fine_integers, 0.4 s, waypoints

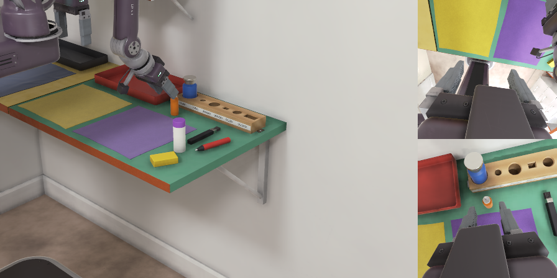R 464 -211 86, 64 -1 -77, -1 -100 1, 48. L 285 -36 254, 0 0 -100, 0 -100 0, 94. Base. Camera -727 -1430 767, 67 59 -44, 66 -75 0
46373,-21058,8618,29460,-116,10674,4831,28450,-3624,25359,-31400,2,20,9400,0,0,0

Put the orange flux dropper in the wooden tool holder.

49458,-21017,4943,29591,-67,10662,4831,28455,-3633,25351,-31395,2,8,9400,13,-5,0
